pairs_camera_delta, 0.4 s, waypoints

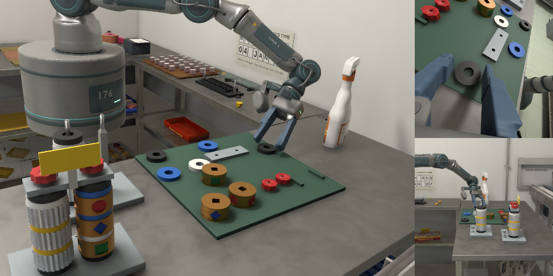R 151 0 1100, -58 78 -22, -73 -38 56, 58. Camera 477, 7 -91 -41

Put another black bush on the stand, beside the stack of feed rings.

position x=+0 y=+9 z=+4 rotation rx=+0.0 ry=+0.0 rz=-0.2
